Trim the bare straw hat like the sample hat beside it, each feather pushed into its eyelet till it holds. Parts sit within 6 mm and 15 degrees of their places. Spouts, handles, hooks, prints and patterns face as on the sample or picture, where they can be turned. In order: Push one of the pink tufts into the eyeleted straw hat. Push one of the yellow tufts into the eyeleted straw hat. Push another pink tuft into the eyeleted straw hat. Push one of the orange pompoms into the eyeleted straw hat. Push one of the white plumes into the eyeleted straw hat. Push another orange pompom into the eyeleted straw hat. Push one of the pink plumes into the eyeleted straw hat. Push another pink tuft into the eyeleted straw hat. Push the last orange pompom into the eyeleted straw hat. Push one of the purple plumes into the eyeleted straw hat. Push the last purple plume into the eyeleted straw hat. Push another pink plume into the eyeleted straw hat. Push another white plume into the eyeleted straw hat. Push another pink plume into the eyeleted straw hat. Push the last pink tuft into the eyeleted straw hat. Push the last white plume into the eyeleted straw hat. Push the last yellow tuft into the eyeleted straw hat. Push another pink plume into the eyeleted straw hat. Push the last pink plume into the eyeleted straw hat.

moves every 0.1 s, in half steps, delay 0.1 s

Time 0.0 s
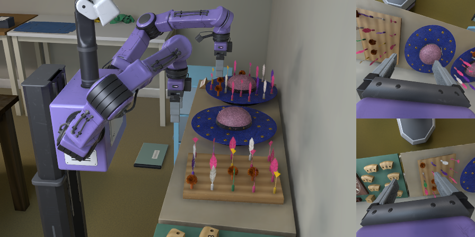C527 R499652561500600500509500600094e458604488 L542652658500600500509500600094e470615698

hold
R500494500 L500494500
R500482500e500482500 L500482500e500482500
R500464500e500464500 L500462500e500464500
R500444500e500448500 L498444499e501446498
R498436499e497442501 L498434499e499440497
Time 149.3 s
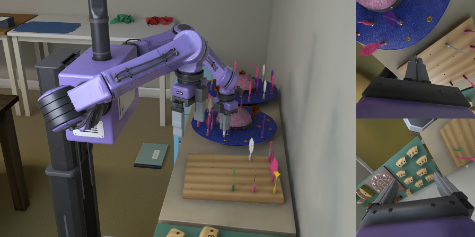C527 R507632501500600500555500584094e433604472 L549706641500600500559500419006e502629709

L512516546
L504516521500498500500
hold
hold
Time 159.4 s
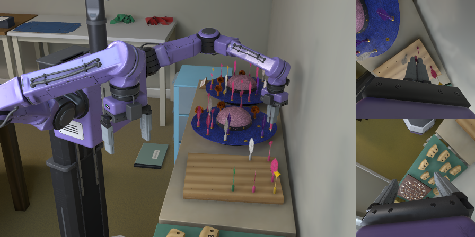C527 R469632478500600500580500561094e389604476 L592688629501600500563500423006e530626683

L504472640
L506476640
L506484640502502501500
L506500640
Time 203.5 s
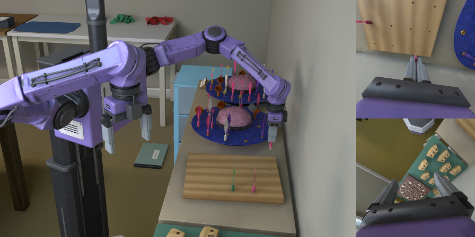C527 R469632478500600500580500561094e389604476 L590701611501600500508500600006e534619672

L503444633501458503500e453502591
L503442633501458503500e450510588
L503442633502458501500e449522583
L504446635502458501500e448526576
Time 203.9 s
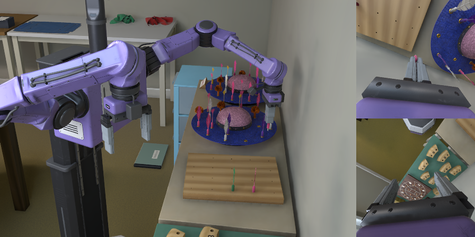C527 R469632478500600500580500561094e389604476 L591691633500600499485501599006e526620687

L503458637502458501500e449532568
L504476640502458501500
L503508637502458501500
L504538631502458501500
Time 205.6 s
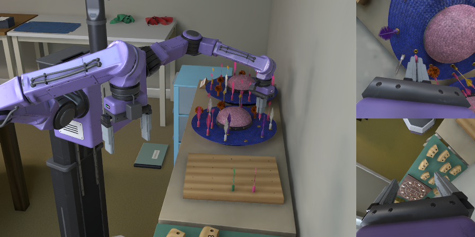C527 R469632478500600500580500561094e389604476 L593708679500600500439500580006e514634702

L498542499
L500546500
L502542501
L500538500
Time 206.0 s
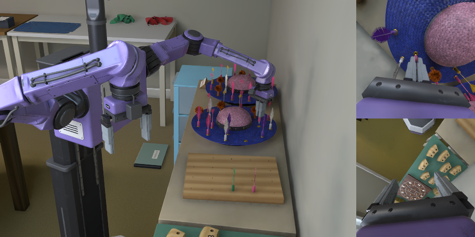C527 R469632478500600500580500561094e389604476 L592714679500600500439500580006e516633700

L500532500
L500528500
L500520500
hold
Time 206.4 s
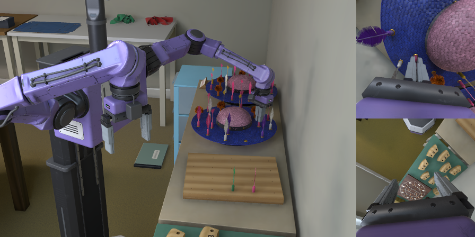C527 R468632478500600500580500561094e389604476 L593719679500600500439500580006e517633699

L500508500499500502500
L500500500
L500498500
hold
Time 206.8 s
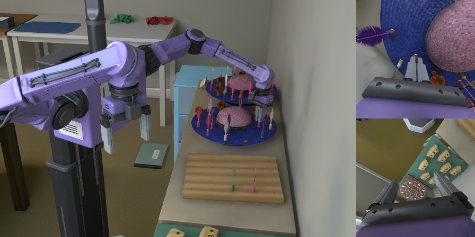C527 R469632478500600500580500561094e389604476 L593719679500600500439500580006e517633699

hold
hold
hold
L498498499500500500516
hold
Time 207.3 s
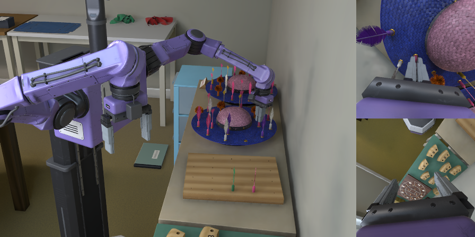C527 R469632479500600500580500561094e389604476 L593719679500600500439500580010e517633699

hold
L500500500
L500490500
L500470500
L500442500
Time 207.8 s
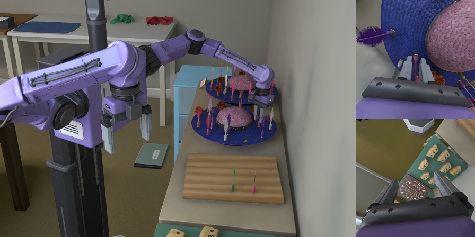C527 R469632478500600500580500561094e389604476 L593718679500600500439500580022e517633700

L500416500
L500392500
L500376500
L496382483
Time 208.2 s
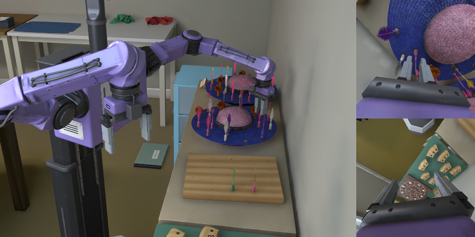C527 R469632478500600500580500561094e389604476 L593704679500600500439500580022e513635703

L490400455500498500500
L482432422
L479462392499494502500
L474486376499494502500
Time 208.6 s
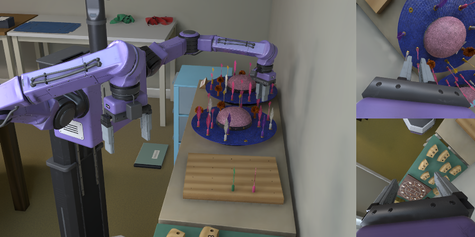C527 R469632479500600500580500561094e389604476 L591688671501600500439500579022e513632702

L474496367499492502500e532454468
L472502366500492500510e535454462
L471506363e537456457
L471512363500494500500e541452445
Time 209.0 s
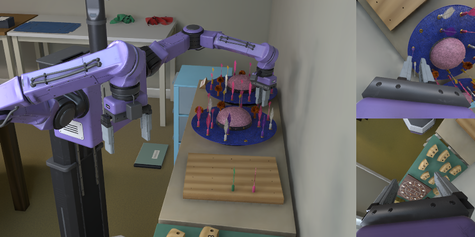C527 R469632478500600500580500561094e389604476 L586688647500600501435500576032e519624696

L471516363497494501500e544454438
L473520364497492501500e546454428
L471522363497492501500e545458421
L473522364498492499500e545464415
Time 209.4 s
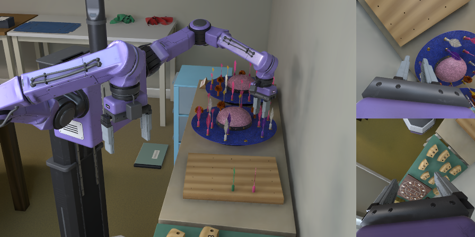C527 R469632478500600500580500561094e389604476 L582690628500600501432499574032e526617685

L473522364498492499500e544470408
L473522364498494499500e541478402
L473524364498494499500
L473524364498494499500
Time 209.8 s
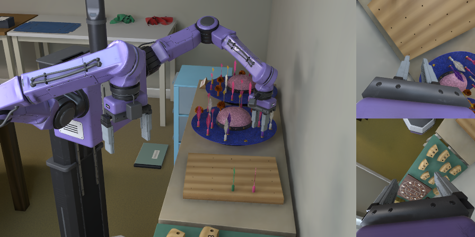C527 R469632478500600500580500561094e389604476 L577693606500600501429499571032e533612669

L473522364498492499500
L471522363497492501500e522498386
L471520363498492499500e516506384
L473522373498494499500e511514392
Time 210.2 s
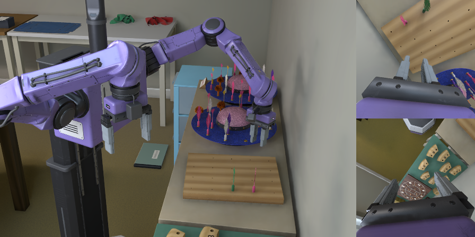C527 R469632478500600500580500561094e389604476 L572697584500600501426499568032e536611650

L478522388498494499500e505516401
L484524416e503518423
L490526444e502518453
L494524472
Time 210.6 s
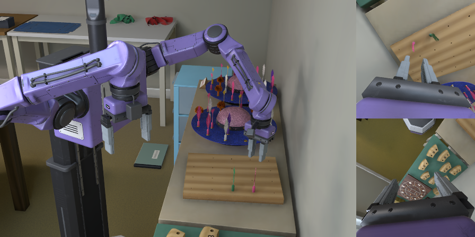C527 R469632478500600500580500561094e389604476 L569701567500600501424499565032e537613636

hold
hold
hold
hold
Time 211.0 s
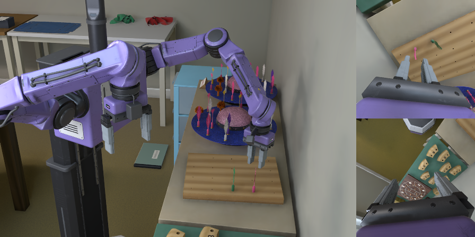C527 R469632478500600500580500561094e389604476 L568703565500600500424500565032e537615635

L500526500
L502556501
L502590501
L502606501e510558480
L500598500
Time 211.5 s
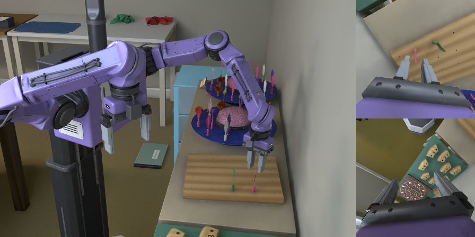C527 R469632478500600500580500561094e389604476 L568712565500600500424500565032e538620632

L498578499498500499494
L500548500
L500528500
hold
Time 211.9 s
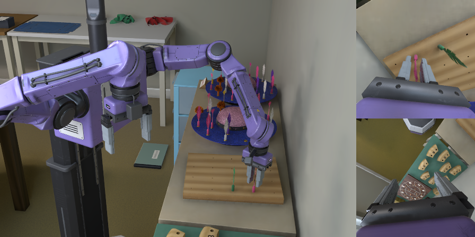C527 R469632478500600500580500561094e389604476 L568725565500600500424500565026e539626630

hold
hold
L500500500500500500474
hold
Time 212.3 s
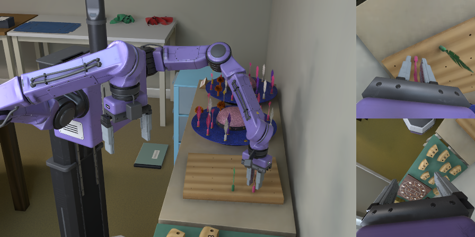C527 R469632478500600500580500561094e389604476 L568726564500600500424500565026e539627630

hold
hold
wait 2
L500484500
L499466502
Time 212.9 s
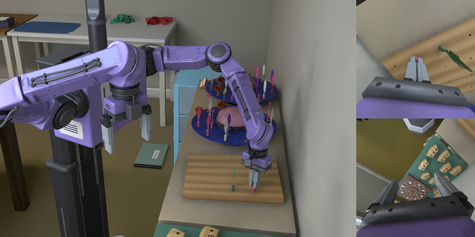C527 R469632478500600500580500561094e389604476 L568726564500600500424500565006e539626630

L501438509e499466523
L502424522
L504432560500504500500
L503452600502506501500e497460598
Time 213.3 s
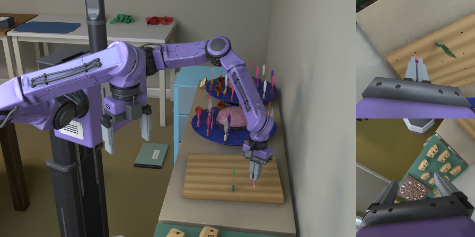C527 R469632478500600500580500561094e389604476 L569715567500600499425501566006e539620635

L505474631502510501500e495472621
L505484644502510501500e488482631
L506486647502512501500e479488632
L505488649502510501500e472500633
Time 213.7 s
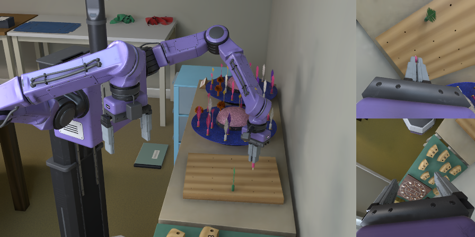C527 R469632479500600500580500561094e389604476 L570711589501600499428501570006e537616656

L506486647502510501500
L506486647502510501500
L505488649502512501500e444526628
L505488649502512501500e437540625
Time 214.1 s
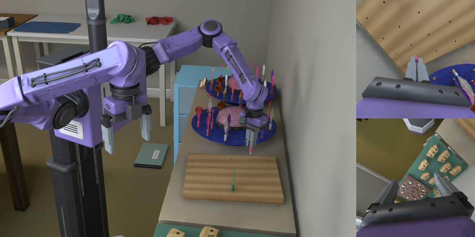C527 R469632478500600500580500561094e389604476 L571708613501600500433501574006e531617678

L505488649501512503500e427554624
L505488644501510503500e422572613
L504492629502510501500e426576593
L502498608502508501500
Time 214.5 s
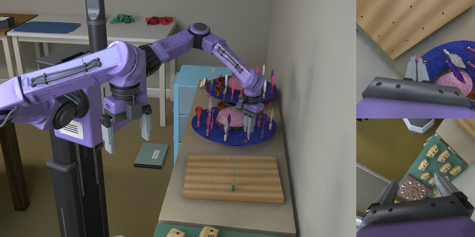C527 R469632479500600500580500561094e389604476 L572706636500600499437501578006e519628697

L502510576
L501518550
L501518524
hold
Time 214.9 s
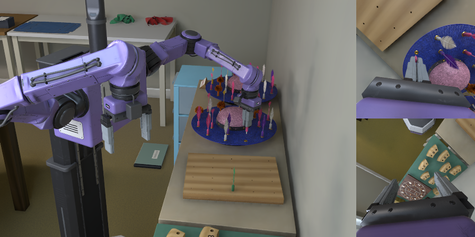C527 R469632478500600500580500561094e389604476 L573708646500600499439500579006e513635703

hold
hold
hold
L500514500
L500530500
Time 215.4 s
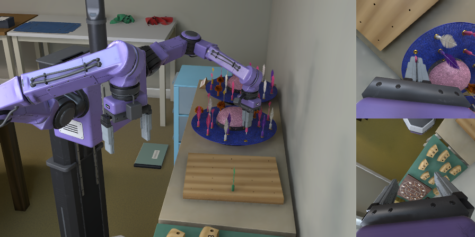C527 R469632478500600500580500561094e389604476 L573709647500600500439500579006e513635703

L500544500
L499546502
L499542502
L500536500
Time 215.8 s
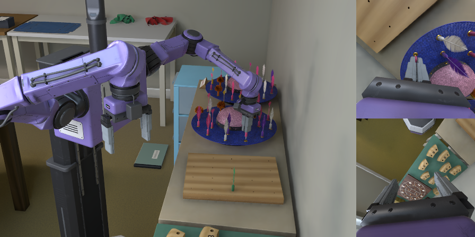C527 R469632478500600500580500561094e389604476 L573716647500600500439500579006e515634701

L500534500
L500530500
L500520500
hold
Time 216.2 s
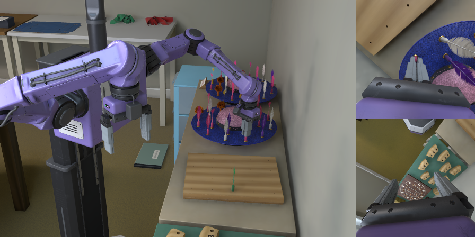C527 R468632478500600500580500561094e389604476 L572719647500600500439500579006e516632700

L499508502
L499500502
L499498502
hold
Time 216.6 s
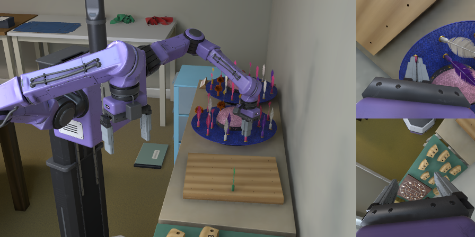C527 R469632478500600500580500561094e389604476 L572719647500600500439500579006e516633700

hold
L500498500
hold
hold
L500498500501502498516
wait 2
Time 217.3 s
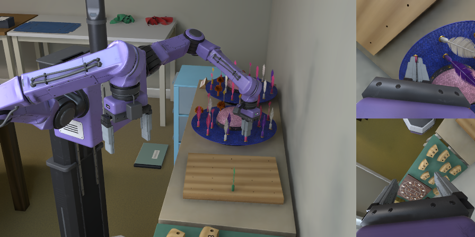C527 R469632478500600500580500561094e389604476 L572719647500600500439500580006e516633700

L500498500500500500500
hold
hold
L500498500
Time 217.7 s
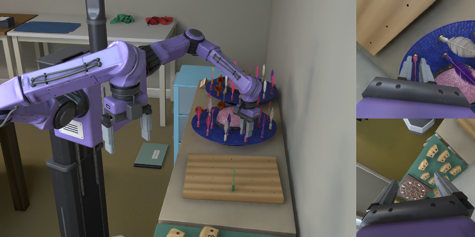C527 R469632478500600500580500561094e389604476 L572719647500600500439500580022e516633700

hold
L500490500
L500470500
L500444500
L500418500
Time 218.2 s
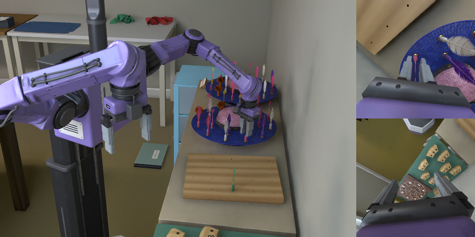C527 R469632478500600500580500561094e389604476 L573717647500600500440500580022e514634701

L498396499
L497380501
L481378499502500501540
L453388498502500501540
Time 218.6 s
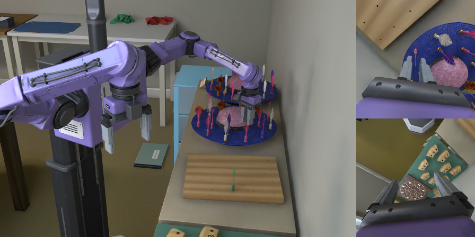C527 R469632478500600500580500561094e389604476 L572700647500600499439501580022e511637704

L423402499502500501540
L401414499500500500519
L399426500
L408440500
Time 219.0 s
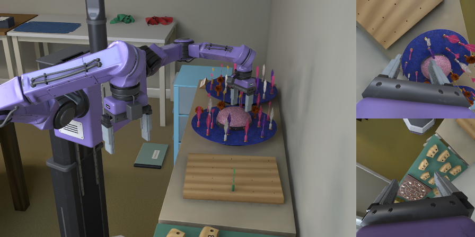C527 R469632478500600500580500561094e389604476 L561683646501600499439501580071e504647708

L427462499
L449486497
L468502498
hold
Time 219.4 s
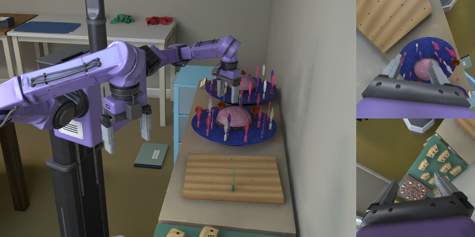C527 R469632478500600500580500561094e389604476 L549677646501600499440501580071e500651709

hold
hold
hold
hold
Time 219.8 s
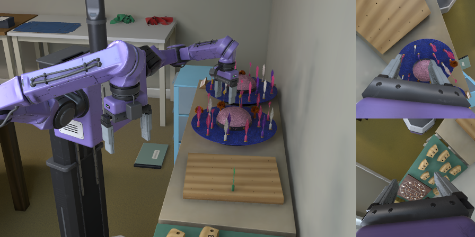C527 R469632478500600500580500561094e389604476 L548678646500600500439500580071e499651709

hold
hold
hold
hold
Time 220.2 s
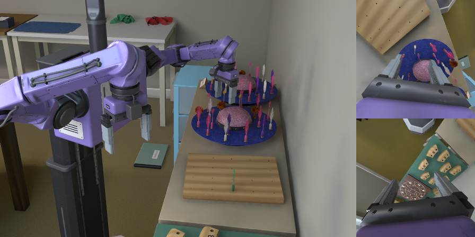C527 R469632478500600500580500561094e389604476 L548678646500600500439500580071e499651709

hold
hold
hold
hold
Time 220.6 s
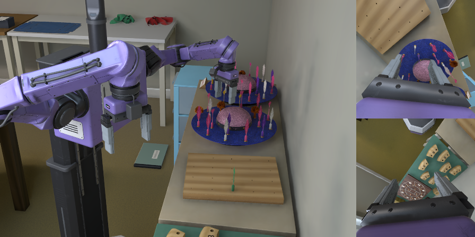C527 R469632478500600500580500561094e389604476 L548678646500600500439500580071e499651709

done
